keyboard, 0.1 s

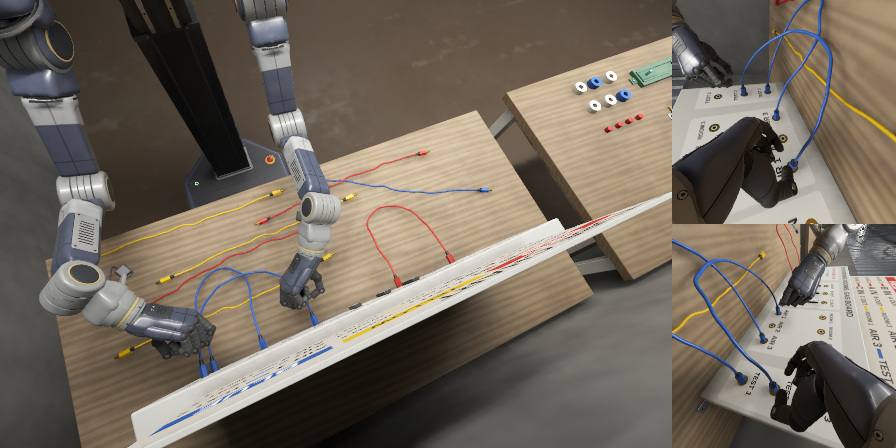R -225 695 -56, 22 64 -74, 96 0 29, 12, tips 17 28 107, 17 66 107, 6 43 73, -10 40 64, -21 39 58. L 4 772 47, 40 64 -65, 86 -1 52, 12, tips 17 -28 108, 17 -66 108, 6 -44 70, -10 -41 64, -21 -40 56. Base. Camera 868, 8 95 30, 100 -9 0

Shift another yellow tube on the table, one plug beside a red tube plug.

R> a11 r3 w1 e4 little 0 -1 1 L> d2 r2 w7 q4 middle 0 0 2
